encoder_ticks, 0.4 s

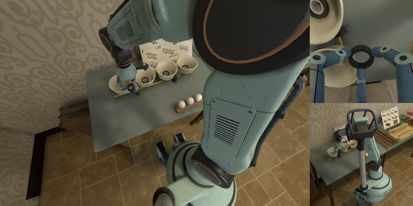R joints -24 9 103 -5 59 -115, 398 175 180, -1 0 -100, -77 63 1, 41, tips 0 -29 146, 24 14 146, -25 14 146. Torso joints 196. Base. Head -22 62. Camera 36 186 625, 44 -18 -88, -38 -93 0
1777,2155,3218,1997,2716,740,41,0,-29,146,24,14,146,-25,14,146,196,0,0,2048,1797,2752

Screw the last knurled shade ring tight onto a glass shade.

1764,2281,3038,1996,2772,283,26,0,-16,141,7,4,139,-8,4,138,196,0,0,2048,1798,2752
